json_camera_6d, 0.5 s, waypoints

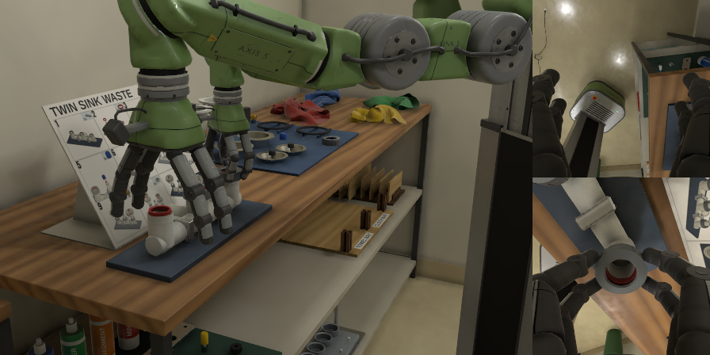R -81 -14 1322, -1 95 31, -58 -26 77, 45, tips 18 -31 146, 18 30 146, -18 30 147, -18 -30 146. L -121 47 767, 0 95 31, -82 -18 54, 126, tips 18 74 147, 18 -74 147, -18 -74 147, -18 74 147. Base. Camera 492, 0 -95 -31
{"right": {"position": [-0.081, -0.014, 1.322], "rotation": [-0.815, 0.174, -0.553, -0.579, -0.256, 0.774], "gripper": 0.045, "thumb": [0.018, -0.031, 0.146], "index": [0.018, 0.030, 0.146], "middle": [-0.018, 0.030, 0.147], "ring": [-0.018, -0.030, 0.146]}, "left": {"position": [-0.121, 0.047, 0.767], "rotation": [-0.567, 0.250, -0.784, -0.823, -0.178, 0.539], "gripper": 0.126, "thumb": [0.018, 0.074, 0.147], "index": [0.018, -0.074, 0.147], "middle": [-0.018, -0.074, 0.147], "ring": [-0.018, 0.074, 0.147]}, "base": [0.000, 0.000, 0.000]}

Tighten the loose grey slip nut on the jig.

{"right": {"position": [-0.081, -0.013, 1.322], "rotation": [-0.914, 0.116, -0.388, -0.405, -0.280, 0.871], "gripper": 0.025, "thumb": [0.018, -0.018, 0.143], "index": [0.018, 0.012, 0.142], "middle": [-0.018, 0.012, 0.142], "ring": [-0.018, -0.012, 0.142]}, "left": {"position": [-0.121, 0.047, 0.768], "rotation": [-0.567, 0.251, -0.784, -0.823, -0.178, 0.539], "gripper": 0.126, "thumb": [0.018, 0.074, 0.147], "index": [0.018, -0.074, 0.147], "middle": [-0.018, -0.074, 0.147], "ring": [-0.018, 0.074, 0.147]}, "base": [0.000, 0.000, 0.000]}
